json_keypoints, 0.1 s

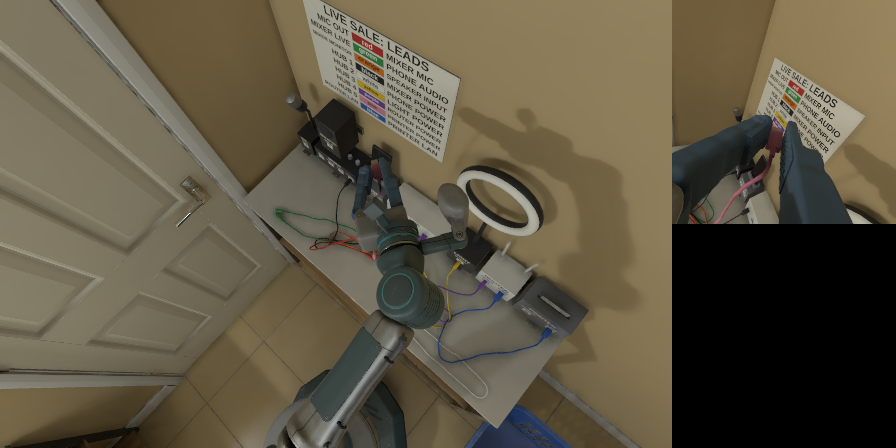R 603 56 1432, 80 56 -21, 59 -80 10, 15. Base. Camera 296 -108 2046, 27 28 -92, 45 -88 -14
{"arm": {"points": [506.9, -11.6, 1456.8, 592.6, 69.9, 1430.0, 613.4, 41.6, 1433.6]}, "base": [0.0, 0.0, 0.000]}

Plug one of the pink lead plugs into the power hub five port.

{"arm": {"points": [506.7, 14.9, 1428.1, 590.7, 95.5, 1397.5, 603.5, 80.1, 1398.6]}}
